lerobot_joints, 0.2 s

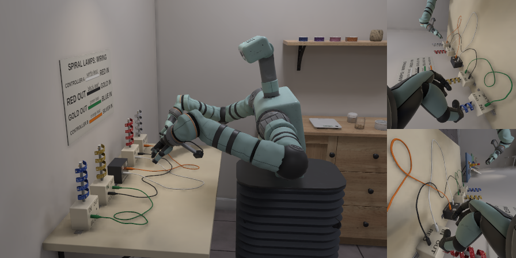R joints 48 54 -23 113 91 -74 -32, 558 -162 130, 61 0 -79, 0 100 0, 15, tips 14 19 90, 14 59 92, 6 36 62. L joints -17 87 44 114 125 -60 -56, 468 422 241, 66 20 -72, -29 96 0, 15, tips 14 -20 91, 14 -59 91, 5 -36 62. Torso joints 185. Base. Camera 217 1477 659, 11 -95 -28, -99 -11 0
{"right_j1.pos": 48.2, "right_j2.pos": 54.0, "right_j3.pos": -22.7, "right_j4.pos": 112.8, "right_j5.pos": 91.3, "right_j6.pos": -74.3, "right_j7.pos": -32.1, "right_grip.pos": 19, "right_thumb_x.pos": 13.9, "right_thumb_y.pos": 19.4, "right_thumb_z.pos": 90.5, "right_index_x.pos": 14.3, "right_index_y.pos": 58.9, "right_index_z.pos": 91.5, "right_middle_x.pos": 5.6, "right_middle_y.pos": 36.0, "right_middle_z.pos": 62.1, "left_j1.pos": -16.9, "left_j2.pos": 87.1, "left_j3.pos": 43.9, "left_j4.pos": 114.0, "left_j5.pos": 124.7, "left_j6.pos": -60.3, "left_j7.pos": -56.4, "left_grip.pos": 18, "left_thumb_x.pos": 13.9, "left_thumb_y.pos": -20.2, "left_thumb_z.pos": 90.6, "left_index_x.pos": 14.1, "left_index_y.pos": -58.7, "left_index_z.pos": 91.2, "left_middle_x.pos": 5.1, "left_middle_y.pos": -36.5, "left_middle_z.pos": 62.2, "t1.pos": 185.4, "forward.pos": 0.0, "left.pos": 0.0, "turn_left.pos": 0.0}

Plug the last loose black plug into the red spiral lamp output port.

{"right_j1.pos": 47.3, "right_j2.pos": 55.0, "right_j3.pos": -22.1, "right_j4.pos": 115.3, "right_j5.pos": 90.6, "right_j6.pos": -74.1, "right_j7.pos": -30.7, "right_grip.pos": 26, "right_thumb_x.pos": 12.9, "right_thumb_y.pos": 14.4, "right_thumb_z.pos": 90.5, "right_index_x.pos": 13.3, "right_index_y.pos": 64.9, "right_index_z.pos": 91.5, "right_middle_x.pos": 5.6, "right_middle_y.pos": 36.0, "right_middle_z.pos": 62.2, "left_j1.pos": -16.9, "left_j2.pos": 87.0, "left_j3.pos": 44.1, "left_j4.pos": 114.1, "left_j5.pos": 124.7, "left_j6.pos": -60.4, "left_j7.pos": -56.3, "left_grip.pos": 18, "left_thumb_x.pos": 14.4, "left_thumb_y.pos": -19.3, "left_thumb_z.pos": 90.5, "left_index_x.pos": 14.1, "left_index_y.pos": -58.7, "left_index_z.pos": 91.2, "left_middle_x.pos": 5.6, "left_middle_y.pos": -36.4, "left_middle_z.pos": 62.6, "t1.pos": 185.4, "forward.pos": 0.0, "left.pos": 0.0, "turn_left.pos": 0.0}
